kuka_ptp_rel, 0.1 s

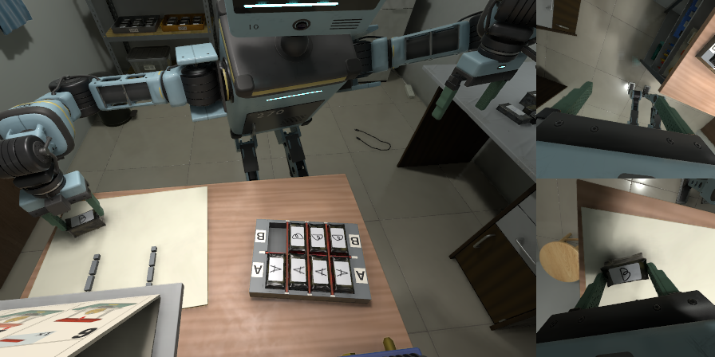R joints 133 103 -86 105 -89 101 -11, 344 -603 49, -1 0 -100, -23 97 0, 73. L joints 160 54 -88 103 -62 113 -125, 449 294 248, 0 0 -100, 0 -100 0, 110. Torso joints 265. Base. Camera 810 -266 595, -63 19 -76, 29 96 0

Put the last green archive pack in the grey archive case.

R: PTP_REL {A1 0.16, A2 -0.21, A3 0.91, A4 -0.17, A5 0.22, A6 1.04, A7 0.07}
R: GRIP(70.4)
